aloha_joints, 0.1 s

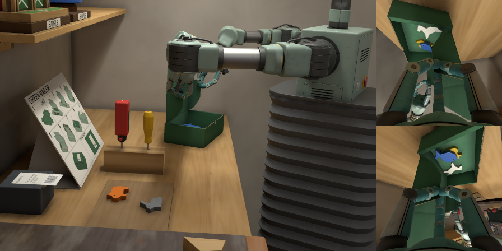R joints 89 46 -88 96 -99 68 76, 572 -140 1053, 22 52 -82, -71 66 23, 1, tips 0 -8 143, 4 3 142, -10 7 145. L joints 90 40 -90 107 -115 66 101, 552 72 1055, 30 -48 -83, 67 72 -17, 1, tips 0 8 143, 7 1 141, -8 -8 145. Torso joints 427. Base. Camera -312 1636 1438, 45 -85 -27, -88 -48 5
[1.567, 0.700, -1.564, 1.868, -2.001, 1.152, 1.764, 0.01, 0.000, 0.008, 0.143, 0.007, 0.001, 0.141, -0.008, -0.008, 0.145, 1.549, 0.800, -1.540, 1.684, -1.720, 1.188, 1.323, 0.01, 0.000, -0.008, 0.143, 0.004, 0.003, 0.142, -0.010, 0.007, 0.145, 0.427, 0.000, 0.000, 0.000]

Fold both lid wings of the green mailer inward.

[1.535, 0.671, -1.526, 1.851, -2.034, 1.179, 2.017, 0.09, 0.000, -0.006, 0.134, -0.014, -0.004, 0.132, 0.015, 0.015, 0.122, 1.542, 0.783, -1.532, 1.681, -1.734, 1.190, 1.513, 0.03, 0.000, 0.004, 0.136, -0.011, -0.006, 0.130, 0.011, -0.006, 0.129, 0.427, 0.000, 0.000, 0.000]
